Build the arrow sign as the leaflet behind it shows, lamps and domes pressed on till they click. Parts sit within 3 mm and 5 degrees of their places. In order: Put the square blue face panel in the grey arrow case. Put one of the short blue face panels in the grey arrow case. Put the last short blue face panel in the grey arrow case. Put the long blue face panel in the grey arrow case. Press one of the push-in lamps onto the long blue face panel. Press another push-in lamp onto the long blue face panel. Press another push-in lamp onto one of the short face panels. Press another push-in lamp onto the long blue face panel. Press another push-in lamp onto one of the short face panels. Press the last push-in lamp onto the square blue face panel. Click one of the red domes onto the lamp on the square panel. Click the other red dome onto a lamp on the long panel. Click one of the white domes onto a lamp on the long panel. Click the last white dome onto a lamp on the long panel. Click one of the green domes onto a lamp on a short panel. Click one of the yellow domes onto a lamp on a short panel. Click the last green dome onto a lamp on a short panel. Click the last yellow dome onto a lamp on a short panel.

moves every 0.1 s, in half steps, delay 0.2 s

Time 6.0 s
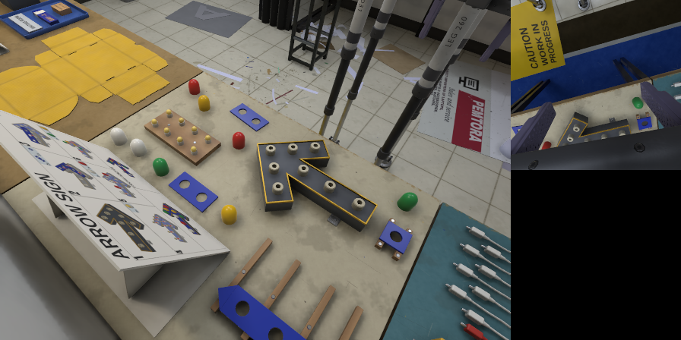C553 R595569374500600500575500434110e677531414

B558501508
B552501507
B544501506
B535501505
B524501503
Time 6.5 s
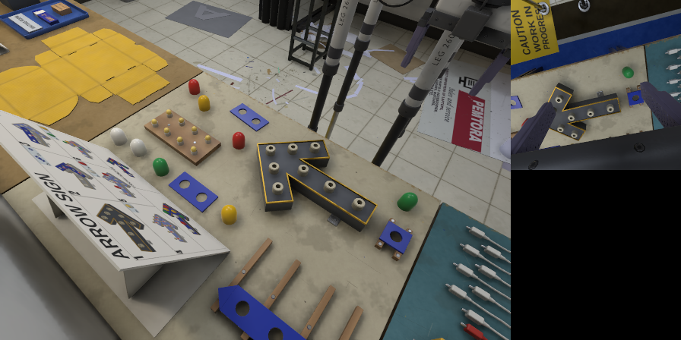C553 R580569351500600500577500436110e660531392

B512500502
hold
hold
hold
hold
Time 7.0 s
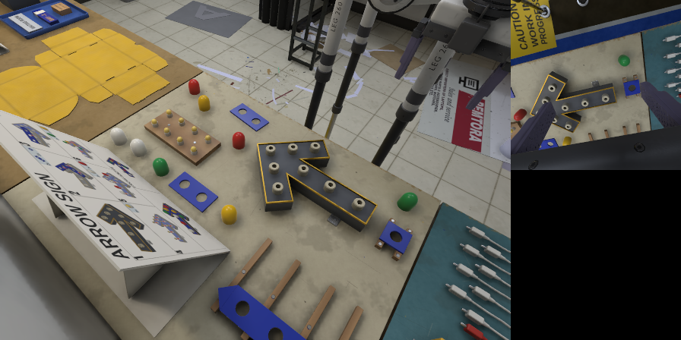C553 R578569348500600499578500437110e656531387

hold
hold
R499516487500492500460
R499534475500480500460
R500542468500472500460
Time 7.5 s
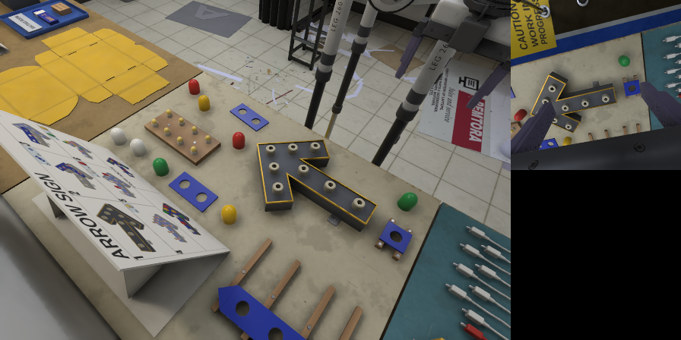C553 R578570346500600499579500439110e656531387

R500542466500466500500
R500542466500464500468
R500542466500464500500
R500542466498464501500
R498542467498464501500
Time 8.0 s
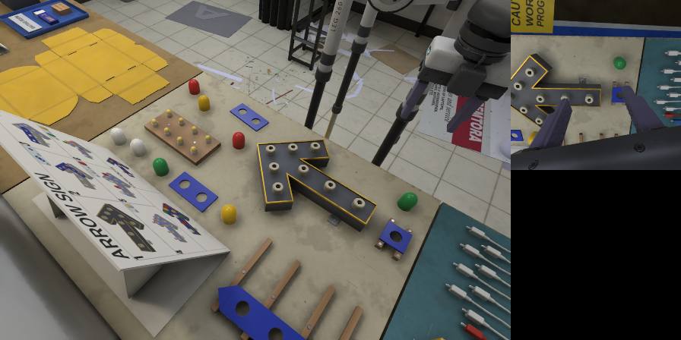C553 R578582337500600500594500466063e655533383

R499542468500462500500e492500484
R500542468500462500500
R500542466499464498500
R498544467500464500500
R500544468498464501500
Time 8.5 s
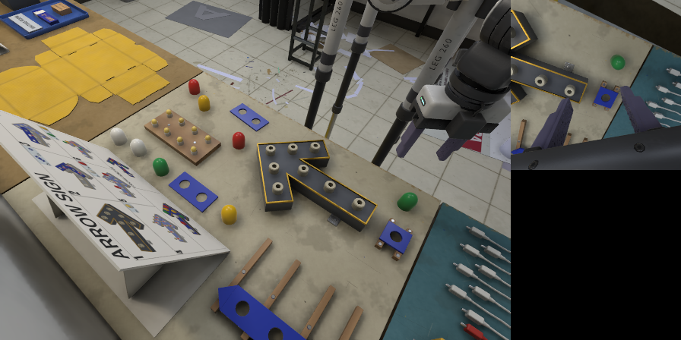C553 R578595327500600500600500504063e652534378

R500544468498464501500
R500542468500464500500
R499544468500464500500
R499544468500462500500
R499544468500464500500
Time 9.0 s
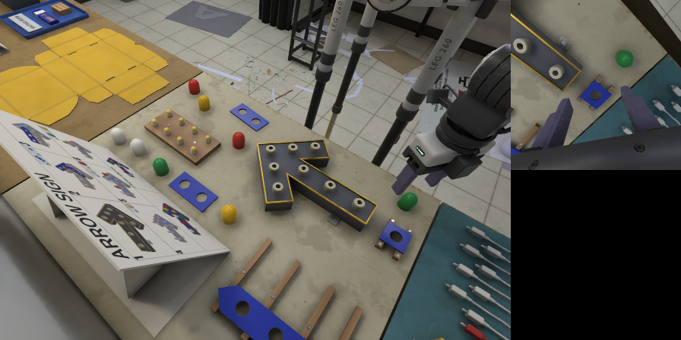C553 R578607318500600500592500538063e650539372

R499544470499464498500
R499546470497464499500
R499546470498464501500
R499546475500464500500
R500546478500468500500
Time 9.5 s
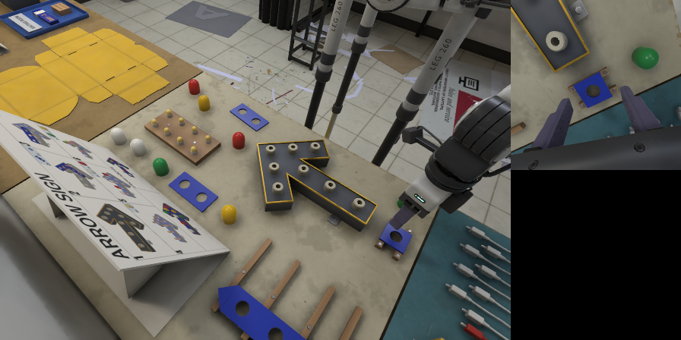C553 R577620309500600500574500568063e646544366

R501542485500476500500
R500524494498488501500
hold
hold
hold
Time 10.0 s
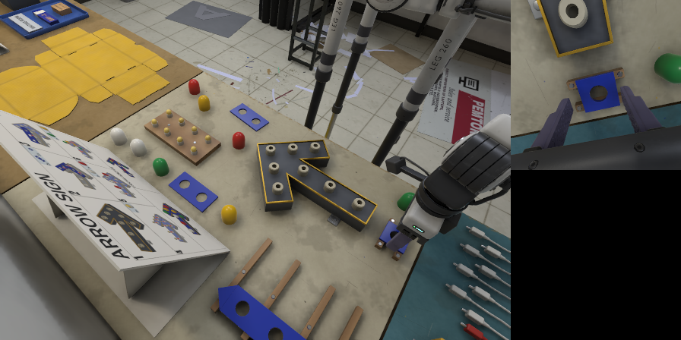C553 R577627307500600500563500578063e645549364

R504512499500498500500
R506524500
R504524500500498500500
R503516501
hold
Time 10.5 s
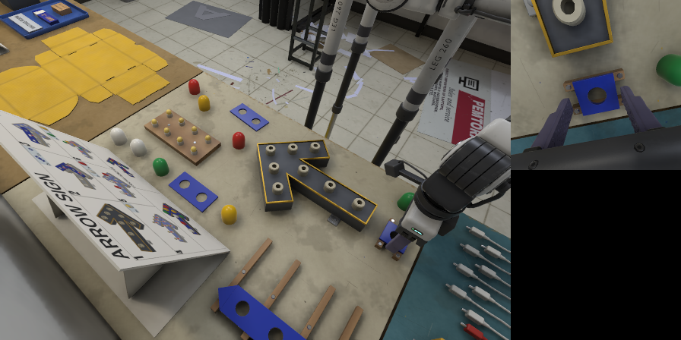C553 R578631307500600500562500579063e645551364

R500502500
R500500500500500500478
hold
hold
hold
hold
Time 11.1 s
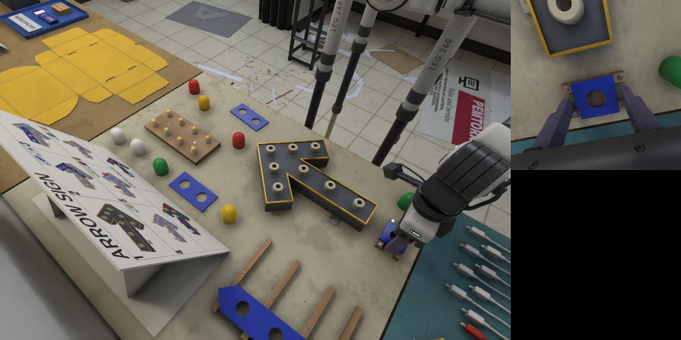C553 R578632307500600500562500579051e645551364

hold
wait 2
R495470504500496500500
R487440510500490500500
R466434528500482500500
R445444545502476499500
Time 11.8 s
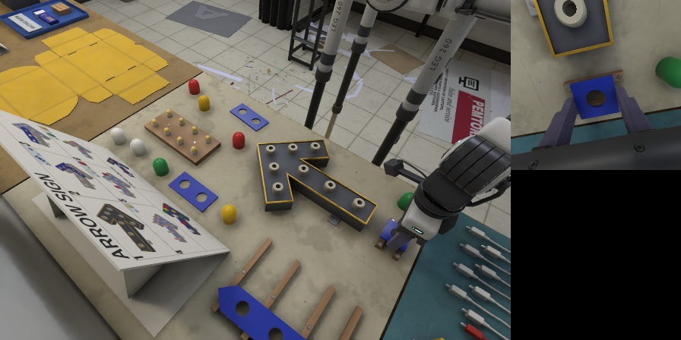C553 R577625308500600499559501581051e645547364

R430464557502474499500
R422482564500474500500
R420490565500474500500
R420492565500474500500
R420494565500474500500
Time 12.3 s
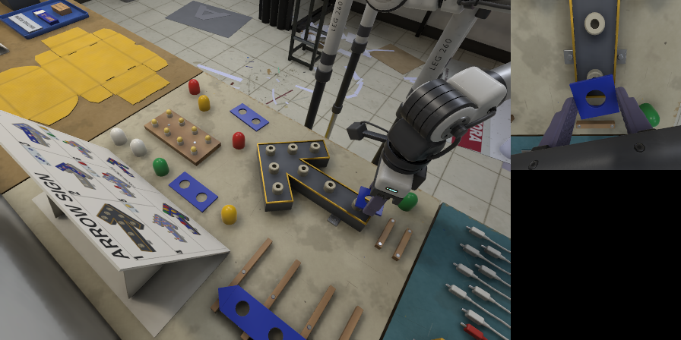C553 R558616323500600499538501593051e639541359

R419494563500474500500
R419494563503474501500e443502458
R420494565503474501500e437502458
R420494565500472500500e432500458
R422494564500472500500e420492460
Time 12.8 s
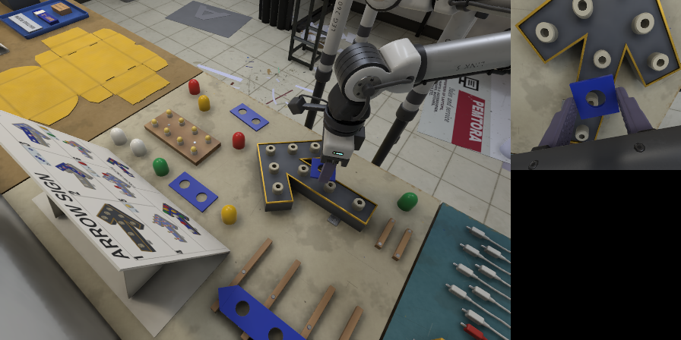C553 R536615341500600500514500599051e624539348

R422496564500474500500e417496462
R427500560500476500500e414500467
R445510545500482500500
R464518529501488502500
R482512514
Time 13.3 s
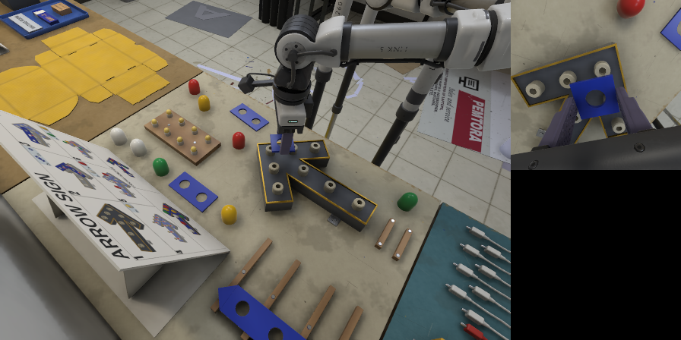C553 R516615357501600500491500600051e602538339

hold
R500500500
hold
hold
R497504499
R495508498498498501500
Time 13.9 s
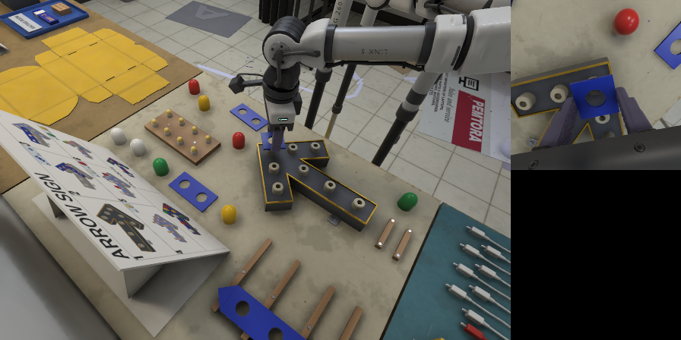C553 R514616359500600500489500599051e599540338

R495514498
R499520498
R500522500
R500522500
R500522500
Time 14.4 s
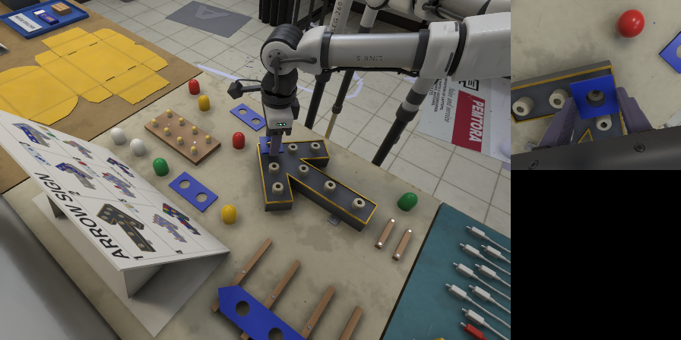C553 R513621359500600499488501599051e598542337

R498520501
R500516500
R500510500
R500506500
hold
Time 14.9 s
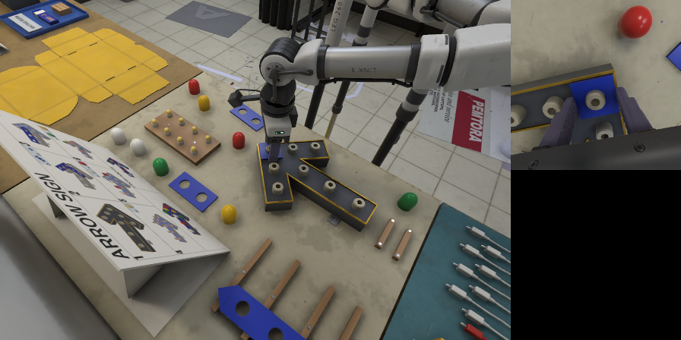C553 R513625358499600499488501599051e597544337

hold
hold
R500500500500500500510
R500500500500500500507
hold
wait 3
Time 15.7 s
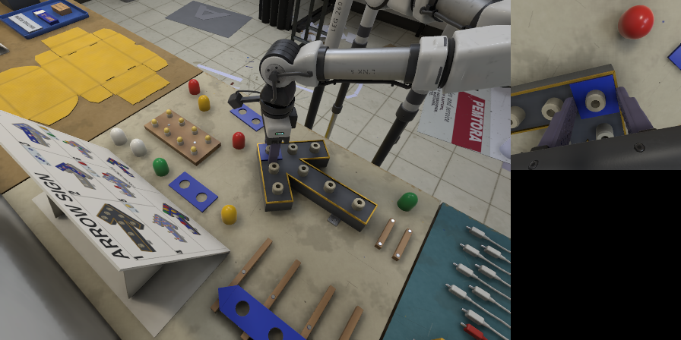C553 R513626358499600499488501599058e597544337

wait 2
R497478510500506500500
R493460522500512500500
R488466537500522500500
R483482551502530499505
R480492559502534499500
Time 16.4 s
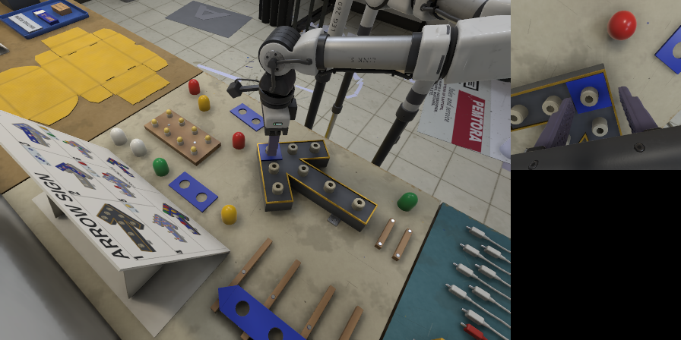C553 R511620363499600499497501600058e595541337

R478496560500534500500
R481498561500534500500
R481498561500534500500
R481500561500534500500
R480504559502534499500
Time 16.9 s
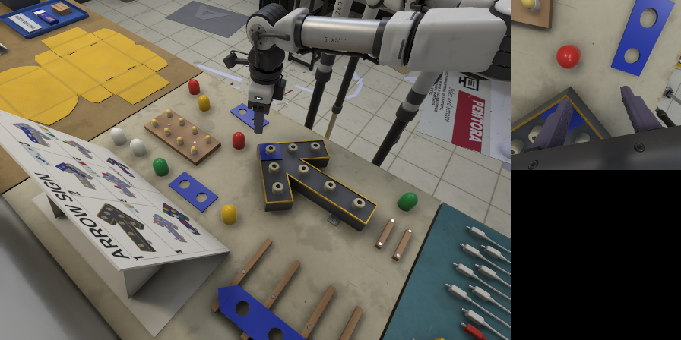C553 R505618381500600499533501595063e581541335

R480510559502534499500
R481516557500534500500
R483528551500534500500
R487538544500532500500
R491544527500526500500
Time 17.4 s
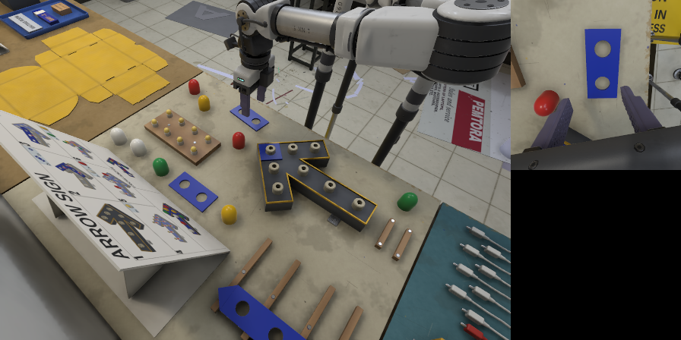C553 R500624397500600500561500579063e564543336

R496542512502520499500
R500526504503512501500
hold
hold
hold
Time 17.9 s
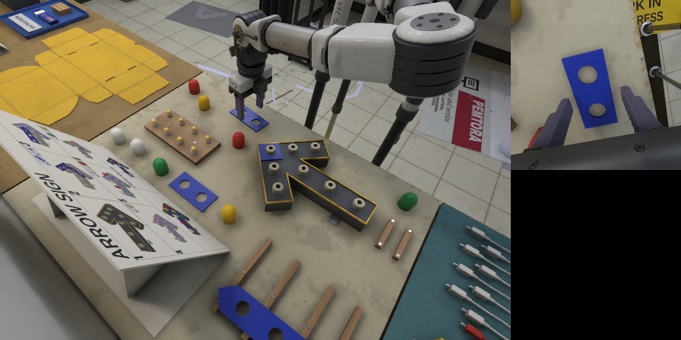C553 R499631399500600500571500571063e559548336

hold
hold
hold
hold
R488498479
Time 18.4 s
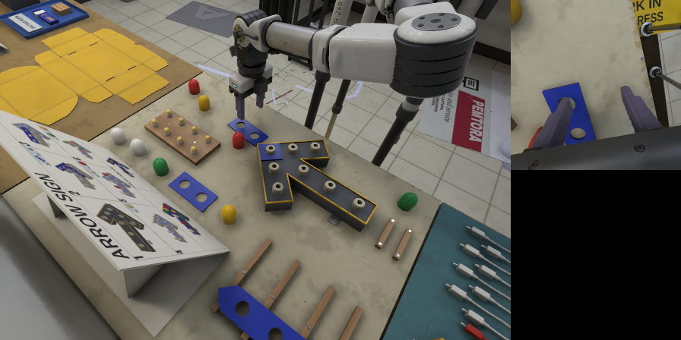C553 R499631399500600500571500571063e559548336

R475498458
R473502453
R477504457
R486502475
hold
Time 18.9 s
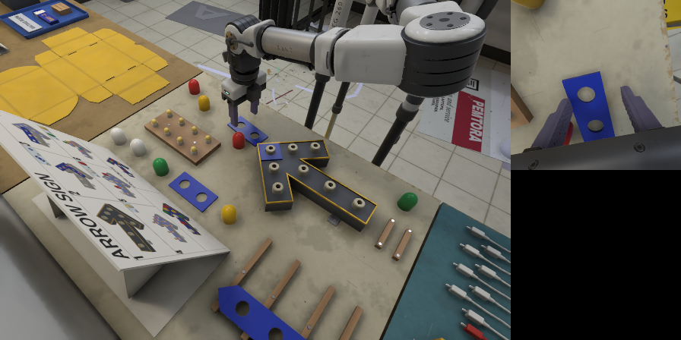C553 R494631390500600500571500571063e562548336

R500500500
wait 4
R501500502
hold
hold
hold
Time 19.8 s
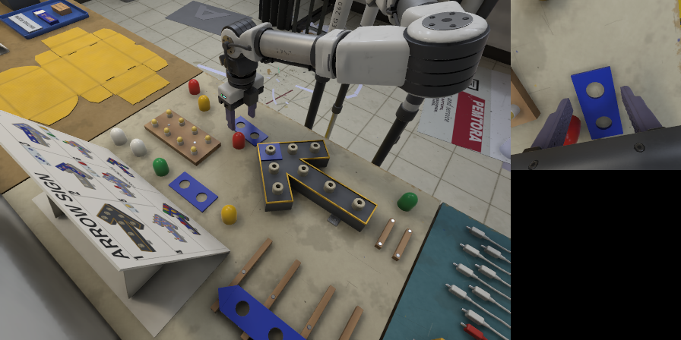C553 R493631389500600500571500571063e562547335

R498512501
R498522501
R500520500
R502514499
hold
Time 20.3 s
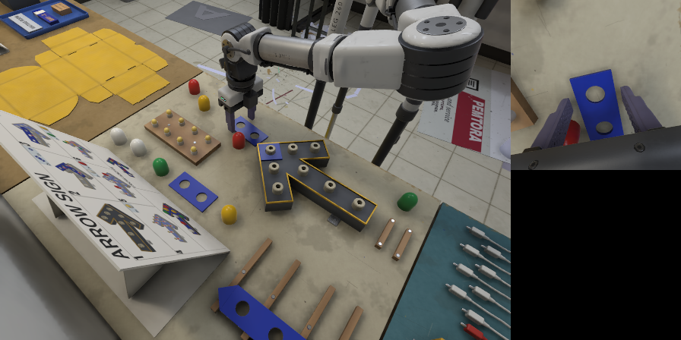C553 R493634389500600500571500571063e561549336

hold
R498500501498498501477
Re498510501
R500500500500500500500
hold
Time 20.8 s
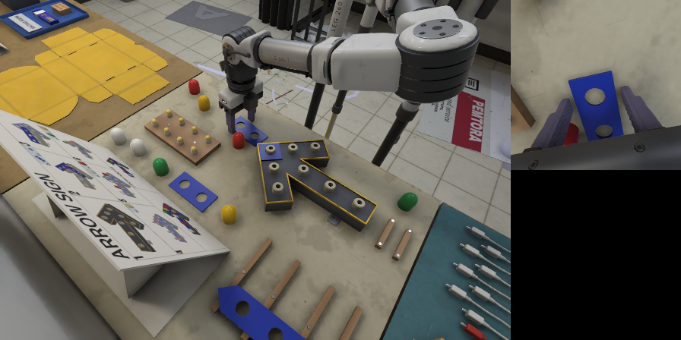C553 R493635389500600499570501571063e560551336

hold
hold
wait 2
R501472497500494500500
R503444497500488500500
R510430492499478498500
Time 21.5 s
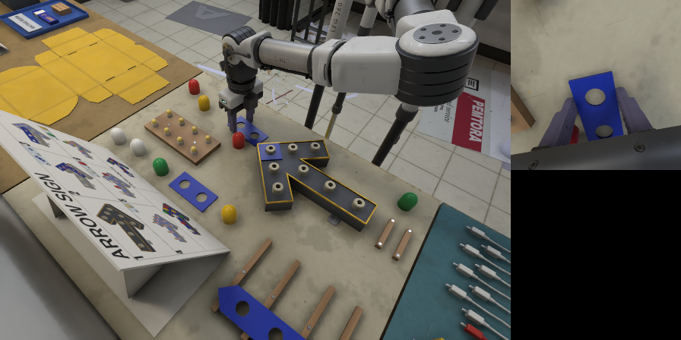C553 R493633389500600500569500573051e562550335

R518432485499470498500
R527440475500466500500
R538452466500466500500
R547468460500466500500
R554482456500466500500
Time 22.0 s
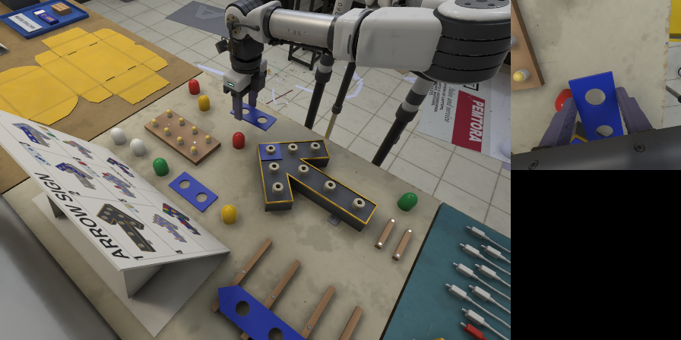C553 R499616384500600500547500588051e573540335

R554492451500466500500
R554496451499466498500
R557500452499466498500
R557504452500466500500
R555508453500466500500
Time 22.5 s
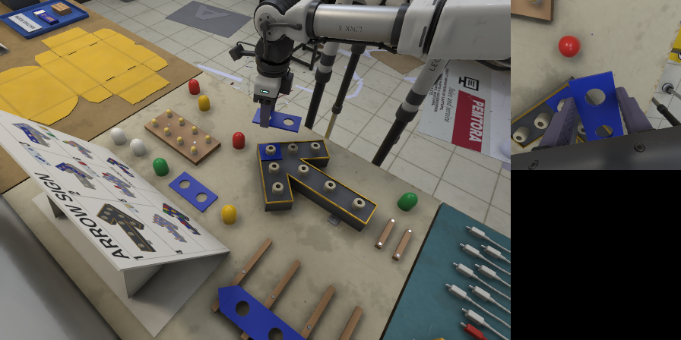C553 R515613371500600500516500599051e596536338

R551514455500466500500
R540524465500472500500
R524530480499480498500
R511520489499490498500
R503508497
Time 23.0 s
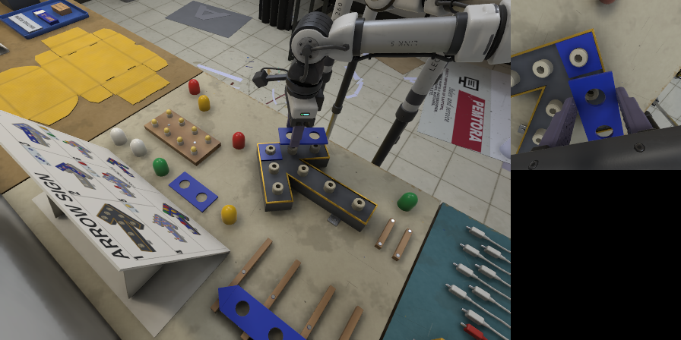C553 R527618361500600500488500599051e612538343

hold
hold
R500506500
R500512500499500503500
R500514500
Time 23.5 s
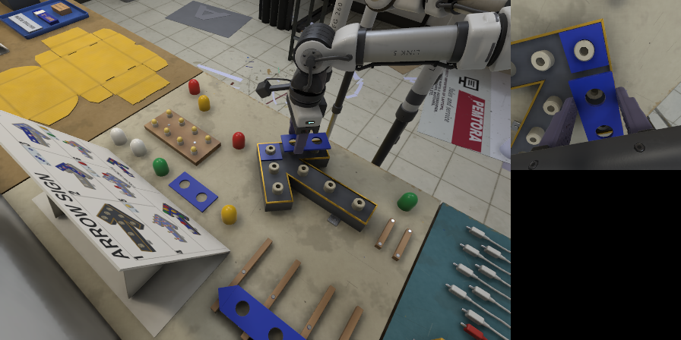C553 R527619360500600500487500599051e612538342

R500514500
R500516500
R500518500
R500514500
R500510500
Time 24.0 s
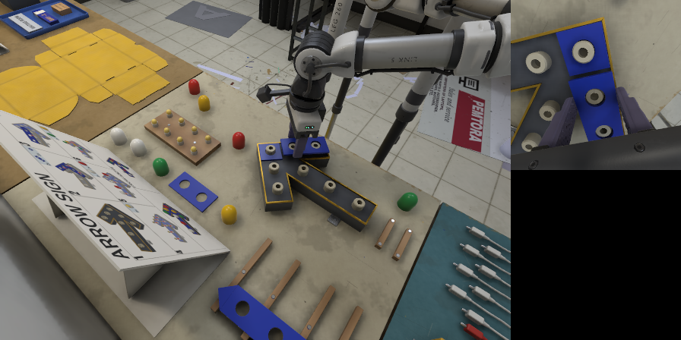C553 R527624360499600499487501599051e612541342

hold
R500504500
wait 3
R499504498
hold
hold
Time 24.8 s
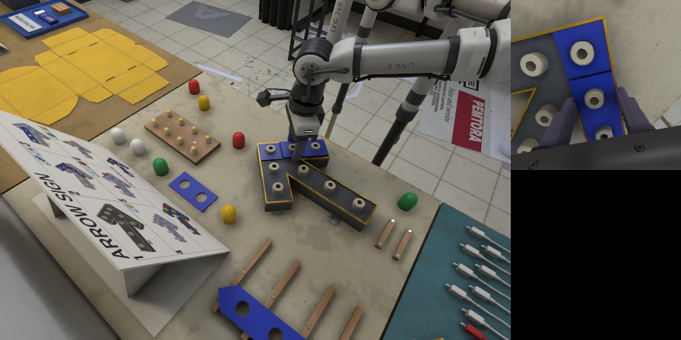C553 R527625360499600499487500599051e612542342

R500498500500500500510
R500496500500500500507
hold
hold
hold
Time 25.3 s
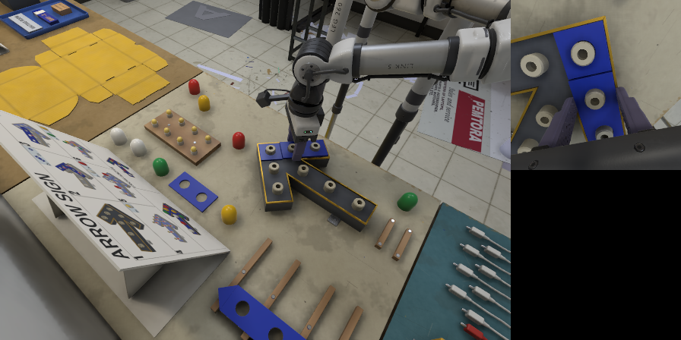C553 R527625360499600499487501599061e612542342

hold
hold
hold
R484474493500506500500
R464454484500514500500
R433462472499524498500
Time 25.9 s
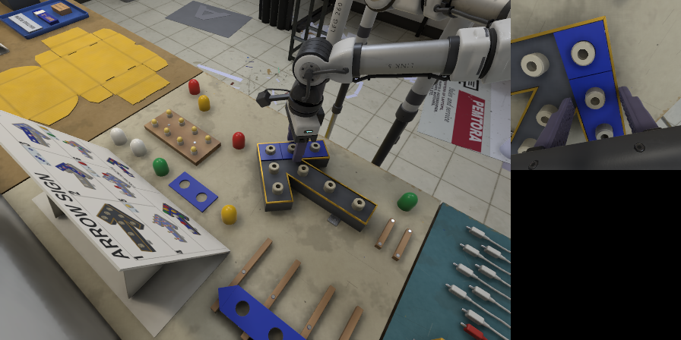C553 R527625360499600499488501599058e611540342

R409484460499532498505
R399496455500536500500
R397500456501536502500
R397500456500536500500
R398502454500536500500
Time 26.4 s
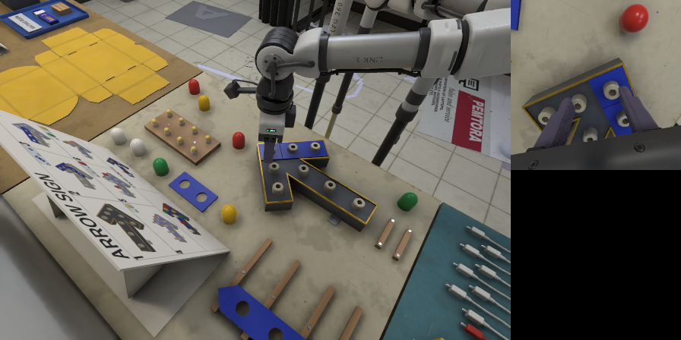C553 R502618349500600500518500598062e590541336

R397504454498536501500
R399508455498536501500
R407524459500536500500
R417544463500534500500
R448554475498526501500
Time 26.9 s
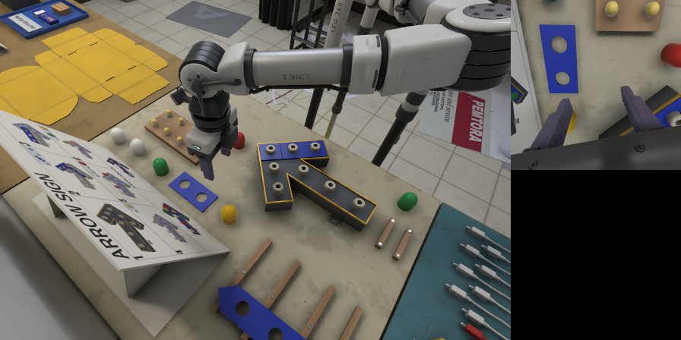C553 R475620338501600501550499587063e564547335

R477552490499518503500
R494532496
R499510498498502501500
hold
R500500500
